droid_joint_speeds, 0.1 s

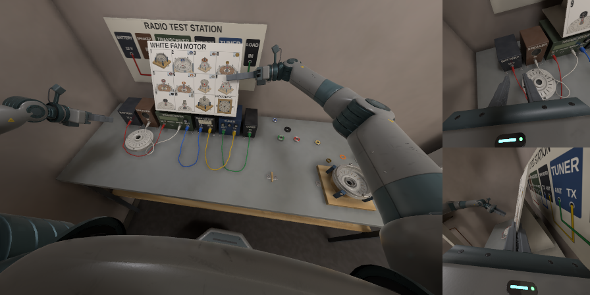R joints 77 16 -78 48 -24 64 -58, 769 78 309, -8 98 -17, 87 -1 -50, 3. L joints 93 95 -108 102 -93 33 0, 566 642 169, 66 -8 -75, -13 -99 0, 37. Torso joints 747. Base. Camera 128 14 662, 58 9 -81, 15 -99 0

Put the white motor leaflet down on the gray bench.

[-0.04, 0.00, 0.05, 0.00, 0.01, 0.00, -0.06, 1.00, 0.00, 0.00, 0.00, 0.00, 0.00, 0.00, 0.00, 0.71, 0.000, 0.000, 0.000, 0.00]
